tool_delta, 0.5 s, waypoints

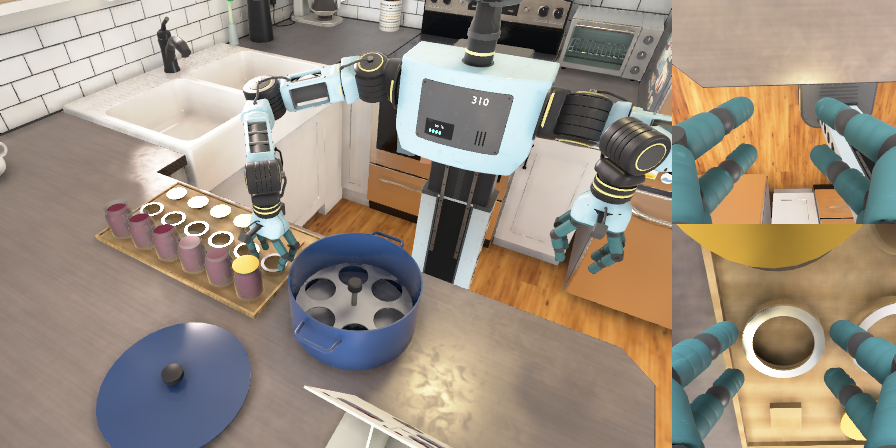R -145 706 740, 0 100 0, -86 0 51, 58, tips 19 -37 131, 19 37 131, -19 37 131, -19 -37 131. L 441 534 564, 0 100 0, -85 0 52, 38, tips 18 27 131, 19 -27 131, -19 -27 131, -19 27 131. Base. Camera 754, 0 64 77, 100 -1 0

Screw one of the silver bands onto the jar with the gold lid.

R500499522500500500499t500502500i500498500m500498500r500502500 L500500500500500500499t500500500i500499500m500500500r500500500 B500500500
